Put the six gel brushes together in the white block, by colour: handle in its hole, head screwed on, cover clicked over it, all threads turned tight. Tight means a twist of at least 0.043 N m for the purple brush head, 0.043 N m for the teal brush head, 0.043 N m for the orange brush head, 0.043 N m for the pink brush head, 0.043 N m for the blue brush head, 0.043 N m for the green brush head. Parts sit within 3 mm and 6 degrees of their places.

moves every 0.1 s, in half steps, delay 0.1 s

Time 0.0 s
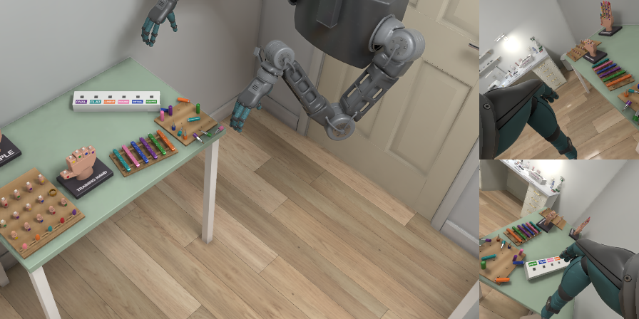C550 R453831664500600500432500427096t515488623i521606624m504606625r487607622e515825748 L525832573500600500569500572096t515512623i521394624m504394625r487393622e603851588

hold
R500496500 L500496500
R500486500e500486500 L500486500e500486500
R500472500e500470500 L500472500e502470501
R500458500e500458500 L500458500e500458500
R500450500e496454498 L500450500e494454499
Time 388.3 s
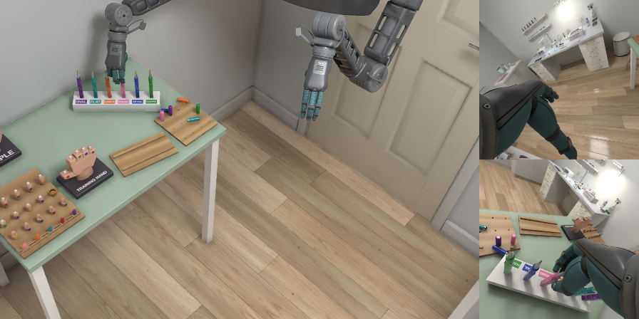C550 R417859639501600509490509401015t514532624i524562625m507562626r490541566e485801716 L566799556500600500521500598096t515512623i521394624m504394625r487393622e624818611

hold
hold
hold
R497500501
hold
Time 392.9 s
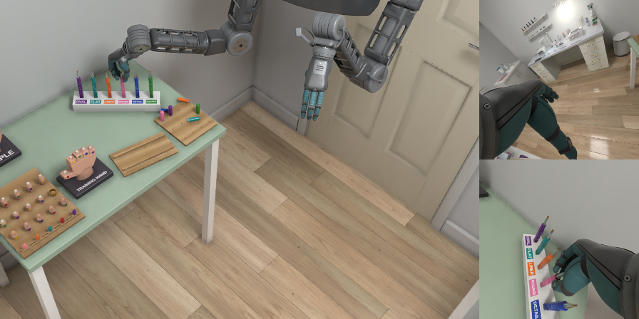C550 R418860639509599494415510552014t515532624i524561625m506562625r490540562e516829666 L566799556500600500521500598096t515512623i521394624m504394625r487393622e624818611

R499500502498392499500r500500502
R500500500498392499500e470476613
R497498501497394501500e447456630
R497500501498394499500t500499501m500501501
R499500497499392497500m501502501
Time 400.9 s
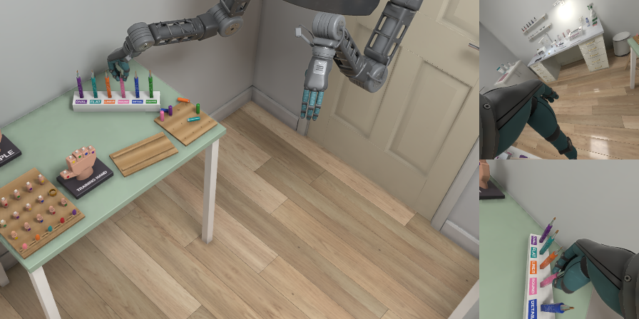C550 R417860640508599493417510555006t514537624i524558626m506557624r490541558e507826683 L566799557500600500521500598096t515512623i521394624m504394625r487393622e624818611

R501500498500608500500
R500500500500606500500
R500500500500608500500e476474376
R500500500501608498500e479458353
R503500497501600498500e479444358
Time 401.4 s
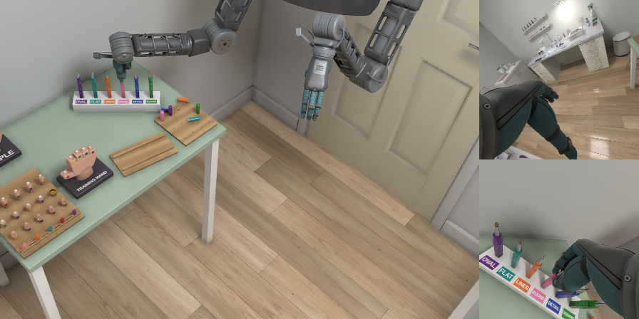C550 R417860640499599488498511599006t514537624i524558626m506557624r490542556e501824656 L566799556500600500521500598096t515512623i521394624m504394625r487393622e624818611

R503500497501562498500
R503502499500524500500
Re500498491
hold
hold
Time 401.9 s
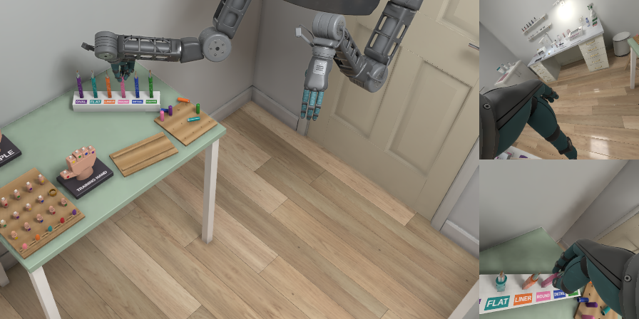C550 R417860640495599490545512589006t515537624i524558626m506557624r490542556e498816636 L566799557500600500521500598096t515512623i521394624m504394625r487393622e624818611

Rr500501500
R500498500500496500500t502504499i499497499m500499500
R498498499500486500500t500499500i500501500m500501500r500499500e508498491
R498498499500452500500t500498500i500502500m500503500r500499500
R498500499500418500500t500497500i500503500m500503500
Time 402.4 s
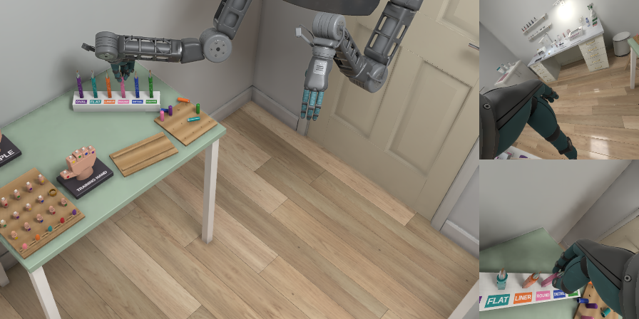C550 R417860639495599490541512591007t515536624i524559626m506557624r490543556e499816635 L566799556500600500521500598096t515512623i521394624m504394625r487393622e624818611

R502502501502398501500
R499500502502392501500i500501500
R500500500500392500500t500499500i500501499m500501500r500499504e548540589
R500500500500394500500t500499500m500502500r500499505
R500502500500394500500i500501500m500502501r500498506
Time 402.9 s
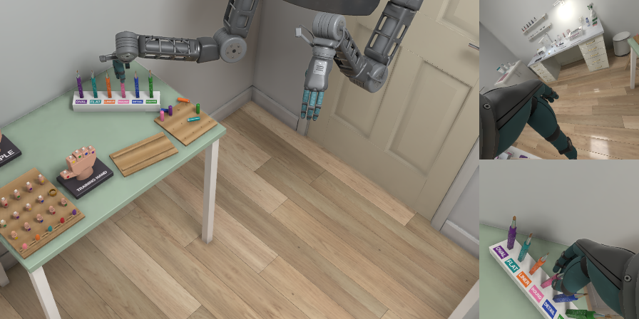C550 R417860639504599490458511590013t515533624i524562626m506560624r490541557e512826651 L566799556500600500521500598096t515512623i521394624m504394625r487393622e624818611

R501500498500392500500r500499506e526514601
R500500500498392499500t500499501
R499500502498392499500r500501503
R497498501498394499500i500499500
R498498499500394500500r500500501e472478608
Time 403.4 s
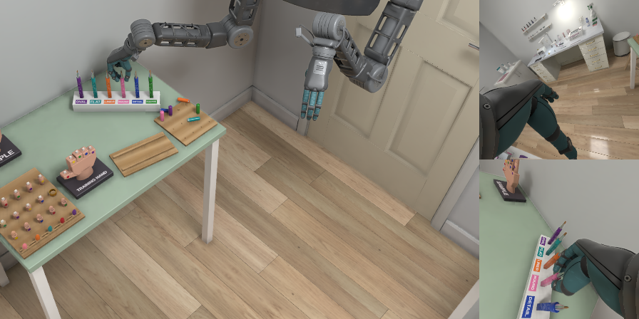C550 R418860639510599498402510517016t515532624i524563626m506562625r490540565e517829676 L566799556500600500521500598096t515512623i521394624m504394625r487393622e624818611

R497498501498394499500e446458627
R499500502498392499500
R499500497498392499500
R500500496498392499500
R498500499499394497500
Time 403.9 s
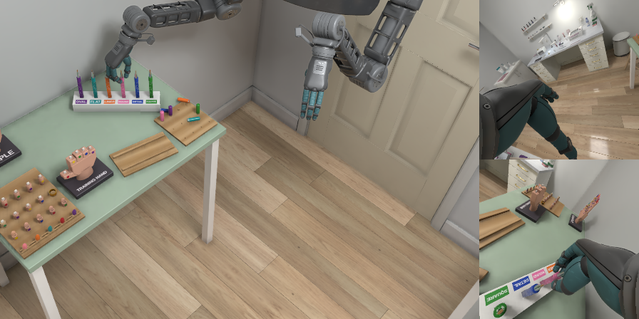C550 R418860639507600507430510430015t515532625i524562626m506562625r490540566e505819704 L566799557500600500521500598096t515512623i521394624m504394625r487393622e624818611

R497500503499400497500
R497498501498436499500
R498498499498474499500
hold
R500500500
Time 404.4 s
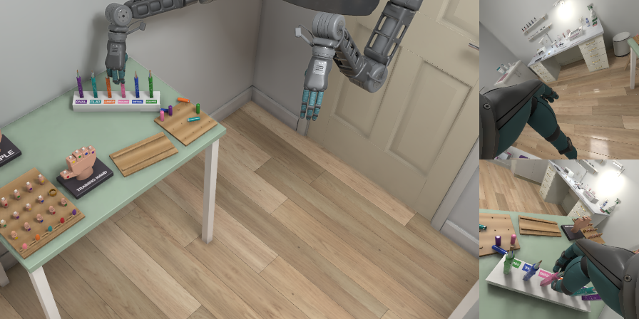C550 R417860639501600509489509401015t515532625i524562626m506562625r490540566e490810709 L566799556500600500521500598096t515512623i521394624m504394625r487393622e624818611

Rt500505500i500495500m500495500
R500500500500502500500
R500502500500504500500t501503499i500498499m500499499
R500502500502508501500t501507498i499497499m500498499r500500499
R500500500502516501500t501511496i499495498m500497498r500500497
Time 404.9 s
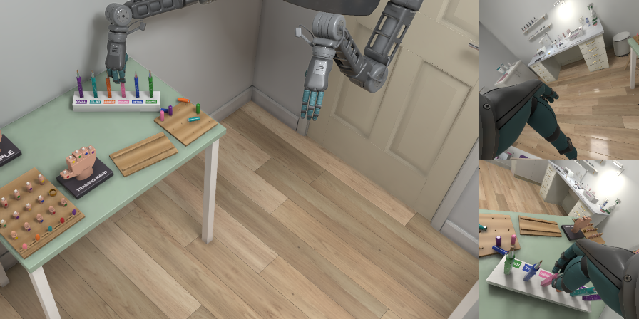C550 R417860639501600509488509401009t515535625i524558626m506558625r490540566e491810709 L566799556500600500521500598096t515512623i521394624m504394625r487393622e624818611

R500500500500546500500t501510497
R498500499500580500500t501507498r500500497e557536490
R500502500500600500500r500500497
R501500498500604500500t502507498m500496499
R498500499499604502500t502509497i499495498r500500497
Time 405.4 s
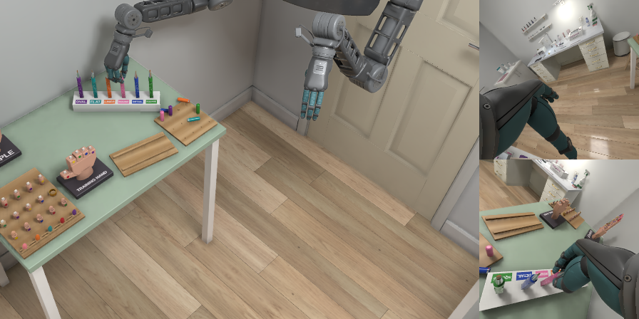C550 R417860639506599508442510419006t514537624i524558625m506558625r490540562e500816707 L566799556500600500521500598096t515512623i521394624m504394625r487393622e624818611

R498500499499602502500t502510497i499494498m500495498r500501497
R500500500500602500500e536534428
R500500500501604498500r500501498e500512461
R499500502502604501500e475500478
R498500505502604501500t503510497r500501498
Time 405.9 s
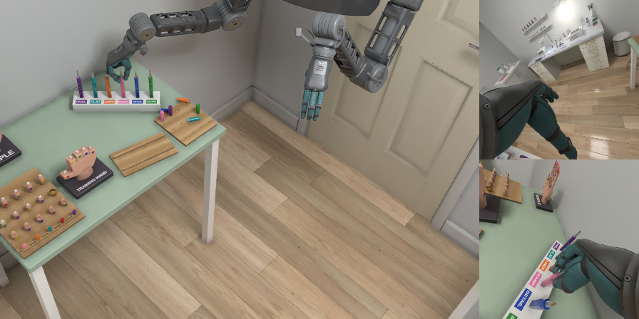C550 R418860639511599499401511497006t514537624i524558625m506557625r490541558e510825693 L566798556500600500521500598096t515512623i521394624m504394625r487393622e624818611

R499500502500604500500e487516416
R502500496500604500500
R500500500502604501500r500501499
R500500500500604500500
R500500500500602500500
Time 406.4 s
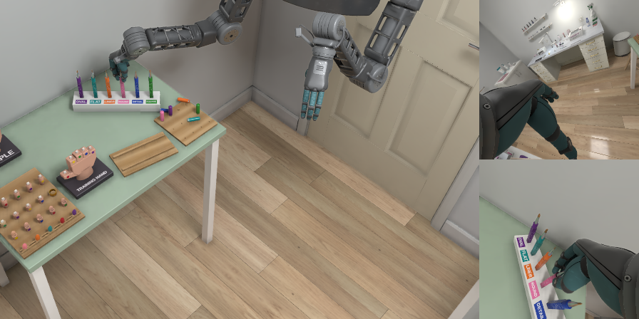C550 R417860639506599491438511578006t515537624i524558625m506557625r490542556e506827673 L566799556500600500521500598096t515512623i521394624m504394625r487393622e624818611

R500500500501602498500
R499498502501604498500e472466385
R500498500500596500500e479456373
R503500497500562500500
Rt507510497
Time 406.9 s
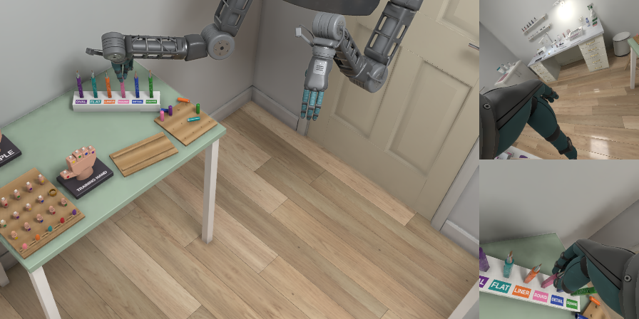C550 R417860640497599488524512596005t512537624i524556625m506558625r490543556e500821644 L566799556500600500521500598096t515512623i521394624m504394625r487393622e624818611

R500500504
hold
Rt508509498i499497499
R498500499500498500500t503504499i499499500m500498499
R498500499500494500500t500499500i500501500m500501500
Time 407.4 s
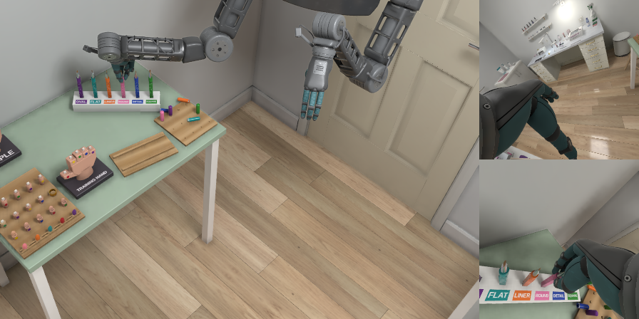C550 R417860639496599489534512593005t512537624i524556625m506558625r490543556e499819641 L566799556500600500521500598096t515512623i521394624m504394625r487393622e624818611

R498500499500464500500t500497500i500503500m500503500
R500500500500424500500t500497500i500503500m500503500
R502500501500396500500
R502500501500390500500t500498500i500502500m500501500r500500501
R500500500500390500500t502498500r500498505
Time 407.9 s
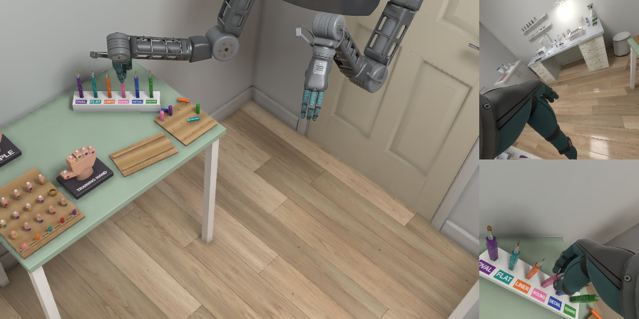C550 R417860639501599489488511599012t511534624i524560625m506561625r490543556e505824649 L566799556500600500521500598096t515512623i521394624m504394625r487393622e624818611

R498500499500390500500t503498500i500502500r500499505
R500500500500388500500r500499505
R500500500500388500500r500499505e517502610
R500500500500390500500r500499505
R498500499498390499500r500499504
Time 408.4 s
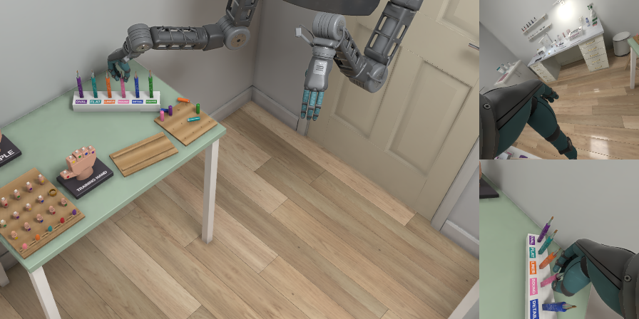C550 R417860639509599495411510544015t514532624i524562625m506562625r490541562e514829674 L566799556500600500521500598096t515512623i521394624m504394625r487393622e624818611

R498500499498390499500t501500500
R500498500498390499500
R499498502498390499500
R499498497498388499500
R496500498498388499500
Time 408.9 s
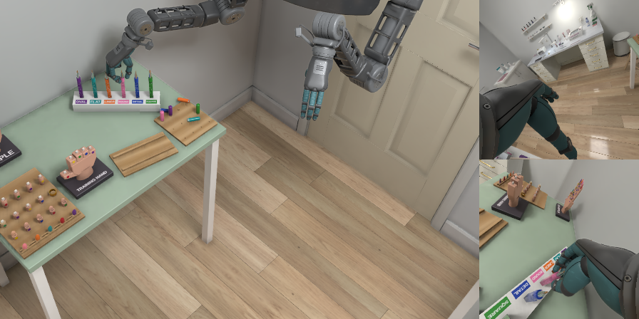C550 R418860639509599506414510450015t515531624i524562625m506561625r490540566e508822701 L566799557500600501521500598096t515512623i521394624m504394625r487393622e624818611

R497500501498390499500
R497498501498422499500
R496498498498464499500
R500500500
hold
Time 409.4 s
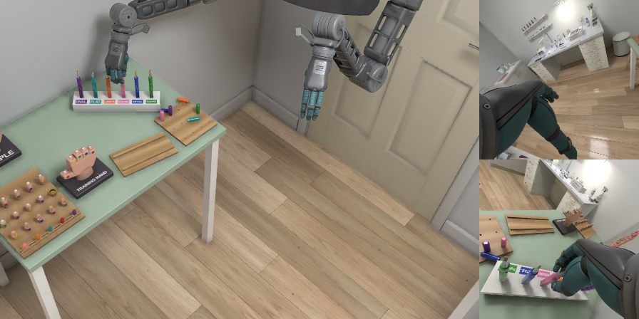C550 R417860639502600509472510404015t515531624i524562625m506561625r490540566e493811711 L566799556500600500521500598096t515512623i521394624m504394625r487393622e624818611

hold
hold
Rt500504500i500496500m500496500
hold
Ri500496500m500496500
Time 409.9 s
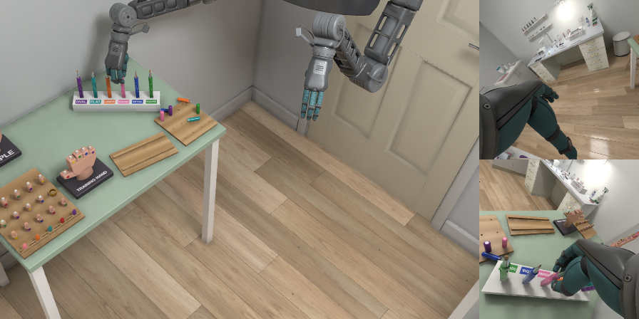C550 R417860639503600509472509404014t515532624i524561625m506561625r490540566e493811711 L566799556500600500521500598096t515512623i521394624m504394625r487393622e624818611

Rt500503500i499497500m500497500
Rt500505498i499498499m500498499
Rt501513496i498494498m499495498r500500497
Rt502521492i498491496m499491495
Ri498490496r500500497
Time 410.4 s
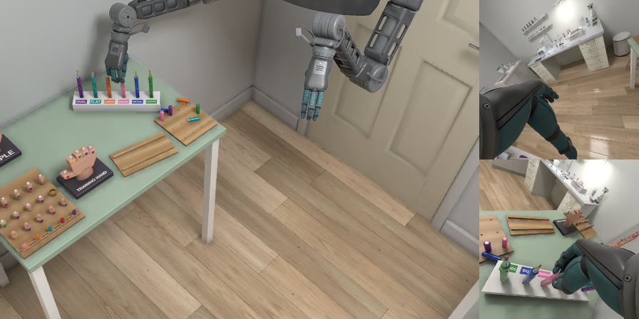C550 R417860639503600509472509404006t515536624i523558625m506557625r490540564e493811710 L566799556500600500521500598096t515512623i521394624m504394625r487393622e624818611

R500500500500506500500t502520492i498489496m500490495r500500497
R498500499500530500500r500500497
R498500499500550500500
R501500498500560500500r500500497
R500500500502562501500
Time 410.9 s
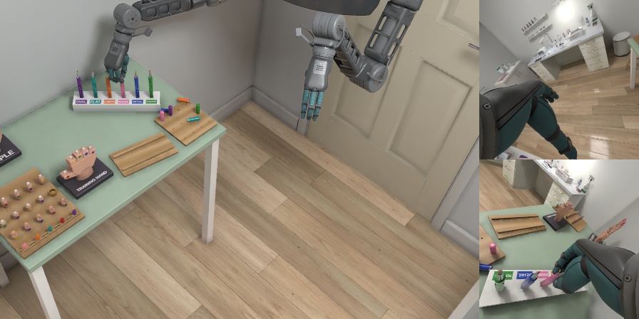C550 R417860639505600508451509414005t513537623i523556625m506558625r490540560e497813710 L566799556500600500521500598096t515512623i521394624m504394625r487393622e624818611

R500500500502558501500t506520492i499492497m499488494r500501497e539532471
R500500500500554500500
R500500500500548500500
R499500502502544501500t509519492r500501499
R500500500502538501500
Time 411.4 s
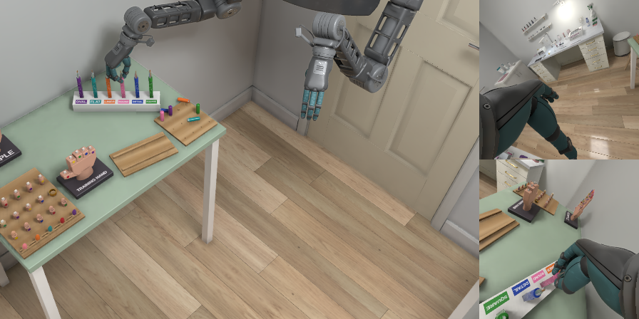C550 R417860639508600505416509447003t511538623i524555624m506558625r490541557e506820703 L566799556500600500521500598096t515512623i521394624m504394625r487393622e624818611

R498500499500534500500
R500500500500532500500t510518493i497493497r500501499
R500498500500526500500e503504493
R500498500500514500500
Rt511519493m499487494
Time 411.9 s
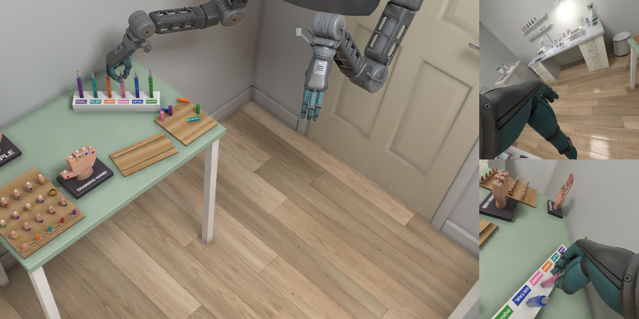C550 R418860639509600502405509472003t511538623i524555624m506558625r490543556e510823698 L566799556500600500521500598096t515512623i521394624m504394625r487393622e624818611

hold
hold
R497500501502502501500t508512496i499496498m500491496
R497500501502504501500t502503499i500499499m501498499
R499498502500502500500t500498500i500502500m501502500
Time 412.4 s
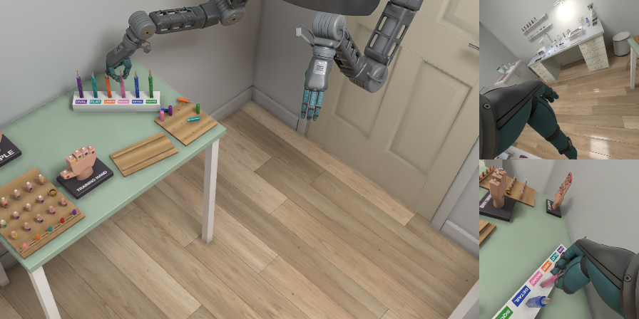C550 R417860639509600503404509473003t511538623i524555624m505558625r490543555e509823698 L566799556500600500521500598096t515512623i521394624m504394625r487393622e624818611

R500494500t500496500i500504500m500504500
R500478500t501496500i500505501m500504500
R498460499i500503500
R498436499m500503500
R498422499t501498500i500502500m500501500r500499503
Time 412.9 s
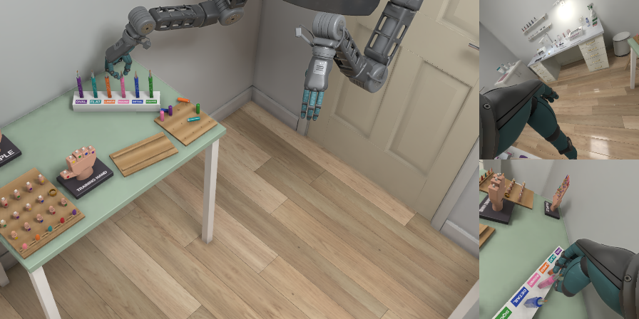C550 R417854639509600502404509473013t511533623i524559624m505563625r490543555e508823698 L566799556500600500521500598096t515512623i521394624m504394625r487393622e624818611

R500426500t503498501i500503501r500498506
R501444498t503498501i500503501m501500500r500497507
R501470498t503498501r500498506
R500490500r500500505
Ri500501500
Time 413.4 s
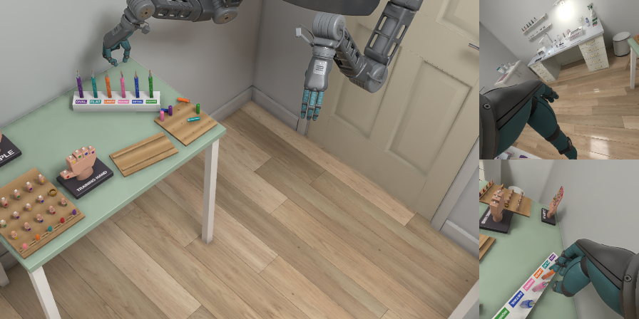C550 R417840639509600502404509473018t514530624i524563625m506564625r490540563e503822698 L566799556500600500521500598096t515512623i521394624m504394625r487393622e624818611

hold
Rr500500501
hold
B502503500
B508513500
B516527500
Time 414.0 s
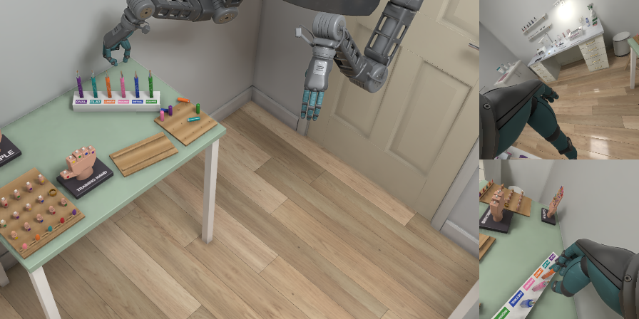C550 R418840639509600503404509473018t515530624i524563625m506564625r490540566e504822697 L566799556500600500521500598096t515512623i521394624m504394625r487393622e624818611

B525539500
B530547500
B531549500
B529547500
B524539500
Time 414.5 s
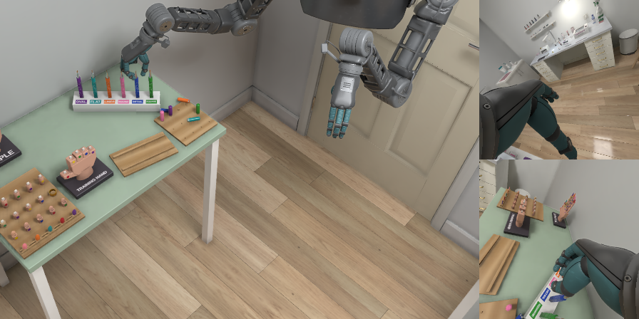C550 R437840621509600502404509473018t515530624i524563625m506564625r490540566e520822682 L585799538500600500521500598096t515512623i521394624m504394625r487393622e641818595

B517527500
B509513500
hold
hold
hold
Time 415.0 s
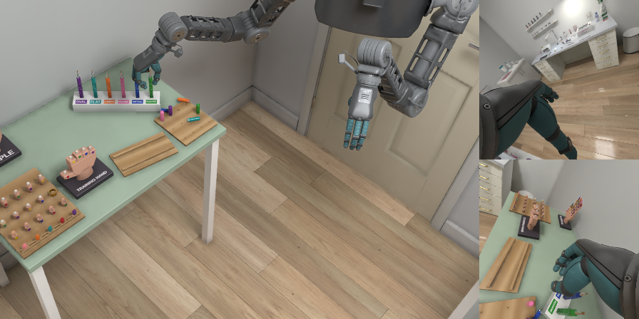C550 R445840613509600502404509473018t515530624i524563625m506564625r490540566e531822671 L594799530500600500521500598096t515512623i521394624m504394625r487393622e652818585

hold
hold
hold
R497496521500492500500
R497492542500484500500
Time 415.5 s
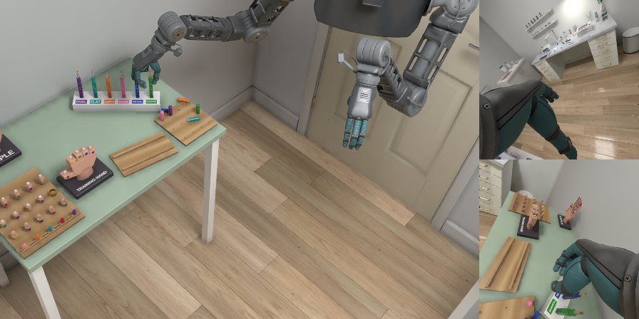C550 R445840613509600502404509473018t515530624i524563625m506564625r490540566e531822672 L593799531500600500521500598096t515512623i521394624m504394625r487393622e651818585

R496496573500474500500
R496502590500468500500
R494514598501464498500
R494528593499466497500
R494546567498476499500
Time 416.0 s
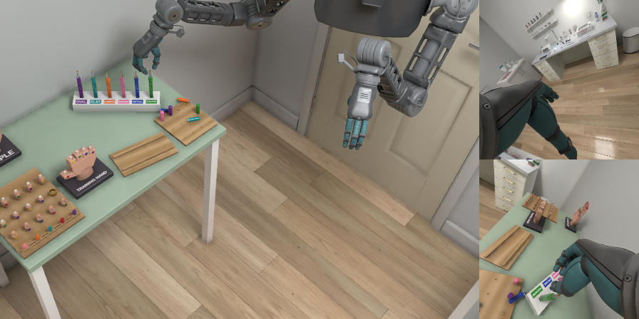C550 R443841634508600505415510449018t515530624i524563625m506564625r490540566e535817684 L593799531500600500521500598096t515512623i521394624m504394625r487393622e651818585

R498560539500486500500
R501562513
R500556504
R500544500
R500532500
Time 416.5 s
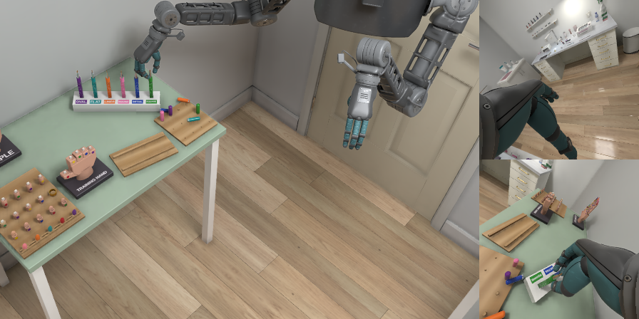C550 R443855641508600505420510441018t515530624i524563625m506564625r490540566e539816688 L593799530500600500521500598096t515512623i521394624m504394625r487393622e651818585

R500520500
R500512500
hold
R500502500
hold
